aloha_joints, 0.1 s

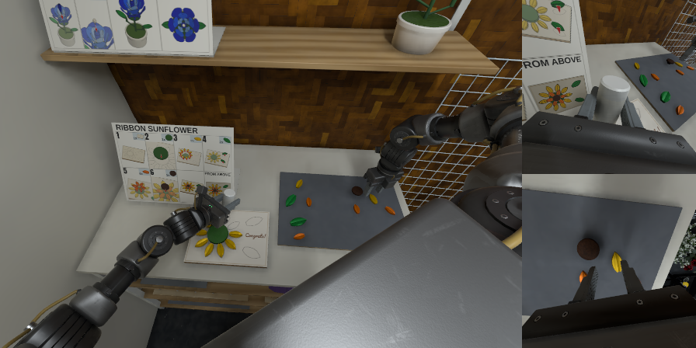R joints 69 75 -116 80 -43 2 -68, 342 -641 60, 0 0 -100, -26 -97 0, 41. L joints 37 5 -68 68 -18 -8 34, 541 -162 103, 35 -84 -42, -92 -38 0, 36. Torso joints 866. Base. Head -29 51. Camera 116 -38 776, 55 -31 -78, -49 -87 0
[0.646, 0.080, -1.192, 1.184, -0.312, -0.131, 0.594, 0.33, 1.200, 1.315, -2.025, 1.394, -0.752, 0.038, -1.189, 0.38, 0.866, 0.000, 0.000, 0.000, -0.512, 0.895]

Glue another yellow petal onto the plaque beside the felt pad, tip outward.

[0.646, 0.081, -1.192, 1.184, -0.312, -0.130, 0.594, 0.25, 1.183, 1.322, -2.028, 1.357, -0.731, 0.062, -1.218, 0.38, 0.866, 0.000, 0.000, 0.000, -0.509, 0.895]
